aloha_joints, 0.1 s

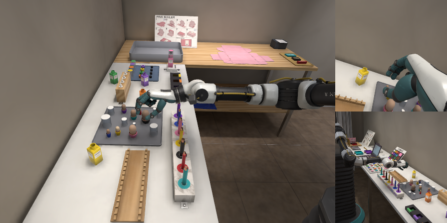R joints 1 59 90 77 -16 -3, 548 -516 172, 60 22 -77, 80 -15 58, 26, tips 14 26 125, 24 68 126, 6 67 126, -10 40 66, -21 39 60. Torso joints 375. Base. Camera 479 109 620, -3 -82 -57, -100 1 3
[0.024, 1.032, 1.562, 1.348, -0.285, -0.053, 0.27, 0.014, 0.026, 0.125, 0.024, 0.068, 0.126, 0.006, 0.067, 0.126, -0.010, 0.040, 0.066, -0.021, 0.039, 0.060, 0.375, 0.000, 0.000, 0.000]

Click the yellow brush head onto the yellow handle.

[0.153, 0.970, 1.523, 1.308, -0.511, -0.196, 0.27, 0.015, 0.026, 0.125, 0.024, 0.068, 0.126, 0.006, 0.068, 0.126, -0.010, 0.040, 0.066, -0.021, 0.039, 0.060, 0.375, 0.000, 0.000, 0.000]
